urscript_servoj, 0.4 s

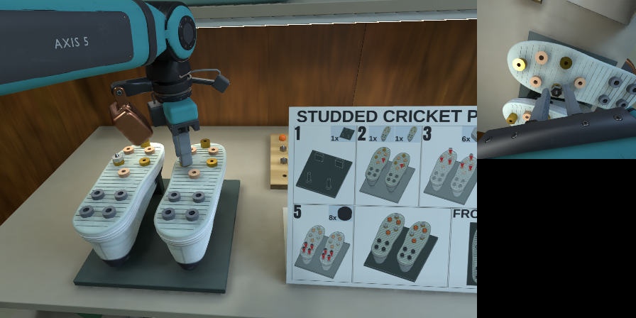R joints 35 -14 113 0 81 -138, 429 -253 162, 0 0 -100, -97 -23 0, 26. Base. Camera -83 -265 478, 82 -15 -55, -21 -98 -5
servoj([0.6052, -0.2504, 1.9765, 0.0053, 1.4123, -2.4080])
rq_move(194)
set_base([0.000, 0.000, 0.0000])

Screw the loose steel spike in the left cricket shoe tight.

servoj([0.6049, -0.2505, 1.9767, 0.0052, 1.4134, -2.4427])
